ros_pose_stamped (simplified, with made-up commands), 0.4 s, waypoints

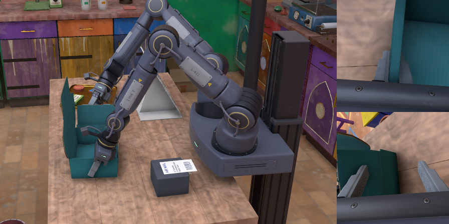R 568 -207 98, 50 56 -66, -6 -74 -67, 80. L 562 109 24, 43 -2 -90, -5 -100 0, 9. Base. Camera 525 1492 923, -15 -89 -44, -99 15 2
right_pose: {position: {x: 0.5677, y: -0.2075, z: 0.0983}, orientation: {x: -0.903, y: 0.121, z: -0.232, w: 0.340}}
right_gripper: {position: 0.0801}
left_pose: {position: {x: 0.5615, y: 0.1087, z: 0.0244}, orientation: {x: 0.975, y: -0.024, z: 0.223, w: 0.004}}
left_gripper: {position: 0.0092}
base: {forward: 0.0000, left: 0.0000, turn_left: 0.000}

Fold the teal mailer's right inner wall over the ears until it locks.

right_pose: {position: {x: 0.5728, y: -0.1385, z: 0.0898}, orientation: {x: -0.913, y: 0.113, z: -0.231, w: 0.316}}
right_gripper: {position: 0.0680}
left_pose: {position: {x: 0.5607, y: 0.1086, z: 0.0148}, orientation: {x: 0.973, y: -0.023, z: 0.229, w: 0.006}}
left_gripper: {position: 0.0000}
base: {forward: -0.0001, left: 0.0001, turn_left: 0.000}
